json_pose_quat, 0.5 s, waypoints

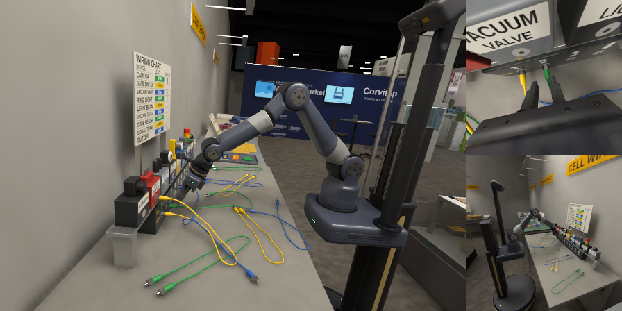R 696 114 82, 48 1 -88, 5 -100 1, 24. Base. Camera 529 899 474, -2 -97 -26, -100 0 9
{"arm": {"position": [0.696, 0.114, 0.082], "rotation": [0.000, -0.969, -0.025, -0.247], "gripper": 0.024}, "base": [0.000, 0.000, 0.000]}

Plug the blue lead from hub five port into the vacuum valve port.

{"arm": {"position": [0.625, 0.190, 0.091], "rotation": [0.078, -0.914, -0.323, -0.235], "gripper": 0.030}}
